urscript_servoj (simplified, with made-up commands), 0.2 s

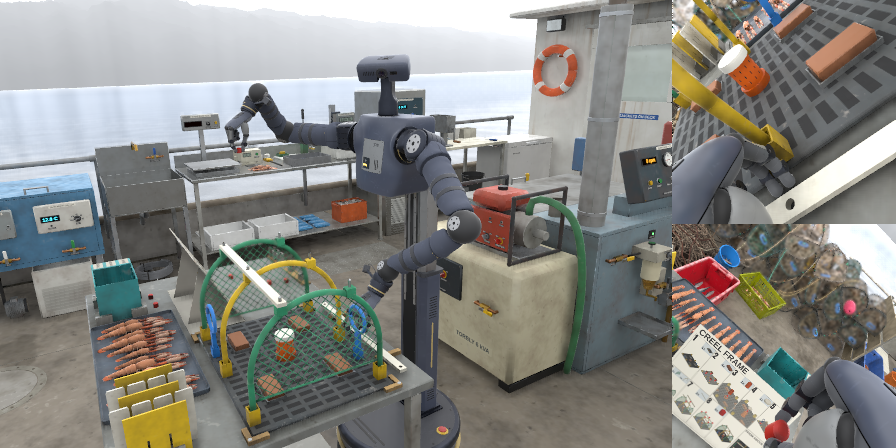R joints 87 67 -52 112 79 -94 35, 499 -318 575, 0 0 -100, 100 9 0, 5, tips 15 33 125, 15 61 125, 7 45 64, -10 42 57, -22 41 52. L joints 23 56 -87 108 -16 -52 98, 345 241 27, 1 0 -100, -100 2 -1, 37, tips 15 -20 125, 23 -73 125, 6 -72 126, -10 -40 66, -21 -39 60. Torso joints 940. Base. Camera 1112 1444 829, -48 -83 -29, -86 51 -3
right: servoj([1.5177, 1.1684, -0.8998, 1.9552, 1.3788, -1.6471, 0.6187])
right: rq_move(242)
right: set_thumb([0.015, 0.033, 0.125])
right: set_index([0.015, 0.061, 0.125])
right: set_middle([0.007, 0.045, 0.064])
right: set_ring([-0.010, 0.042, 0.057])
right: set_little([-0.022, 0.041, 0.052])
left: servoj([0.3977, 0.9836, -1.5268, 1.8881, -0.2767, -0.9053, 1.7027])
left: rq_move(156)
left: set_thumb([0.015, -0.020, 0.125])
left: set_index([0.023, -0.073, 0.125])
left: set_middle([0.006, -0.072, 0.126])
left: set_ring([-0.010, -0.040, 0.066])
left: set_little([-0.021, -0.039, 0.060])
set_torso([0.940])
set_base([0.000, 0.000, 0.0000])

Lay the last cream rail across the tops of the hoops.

right: servoj([1.5166, 1.1659, -0.9013, 1.9492, 1.3769, -1.6455, 0.6151])
right: rq_move(255)
right: set_thumb([0.016, 0.040, 0.123])
right: set_index([0.016, 0.054, 0.123])
right: set_little([-0.021, 0.040, 0.053])
left: servoj([0.4128, 0.9772, -1.5302, 1.8809, -0.2456, -0.8974, 1.6785])
left: rq_move(181)
left: set_thumb([0.015, -0.026, 0.125])
left: set_index([0.023, -0.070, 0.125])
left: set_middle([0.007, -0.067, 0.126])
left: set_ring([-0.010, -0.040, 0.065])
set_base([0.000, 0.000, -0.0002])
